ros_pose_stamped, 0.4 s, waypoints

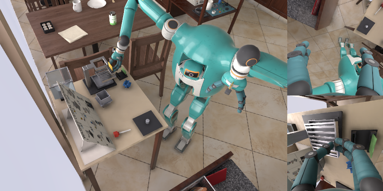R 328 -493 90, 42 -13 -90, -86 28 -44, 1, tips 0 -10 146, 12 8 147, -12 9 146. L 392 283 482, 0 0 -100, 6 -100 0, 126, tips 0 75 145, 12 -74 147, -12 -74 147. Base. Camera 1039 362 1167, -49 -39 -78, -66 75 4
right_pose: {position: {x: 0.3276, y: -0.4927, z: 0.0897}, orientation: {x: -0.574, y: 0.788, z: -0.179, w: 0.135}}
right_gripper: {position: 0.0013}
right_thumb: {thumb_x: 0.0000, thumb_y: -0.0101, thumb_z: 0.1462}
right_index: {index_x: 0.0115, index_y: 0.0079, index_z: 0.1468}
right_middle: {middle_x: -0.0115, middle_y: 0.0087, middle_z: 0.1462}
left_pose: {position: {x: 0.3923, y: 0.2825, z: 0.4824}, orientation: {x: -1.000, y: -0.029, z: -0.001, w: 0.000}}
left_gripper: {position: 0.1261}
left_thumb: {thumb_x: 0.0000, thumb_y: 0.0751, thumb_z: 0.1454}
left_index: {index_x: 0.0115, index_y: -0.0741, index_z: 0.1465}
left_middle: {middle_x: -0.0115, middle_y: -0.0741, middle_z: 0.1465}
base: {forward: 0.0000, left: 0.0000, turn_left: 0.000}

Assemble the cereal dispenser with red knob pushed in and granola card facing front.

right_pose: {position: {x: 0.3499, y: -0.5000, z: 0.0838}, orientation: {x: -0.571, y: 0.790, z: -0.180, w: 0.135}}
right_gripper: {position: 0.0000}
right_thumb: {thumb_x: 0.0000, thumb_y: -0.0011, thumb_z: 0.1423}
right_index: {index_x: 0.0115, index_y: 0.0029, index_z: 0.1458}
right_middle: {middle_x: -0.0115, middle_y: 0.0044, middle_z: 0.1446}
left_pose: {position: {x: 0.3924, y: 0.2827, z: 0.4824}, orientation: {x: -1.000, y: -0.029, z: -0.001, w: 0.000}}
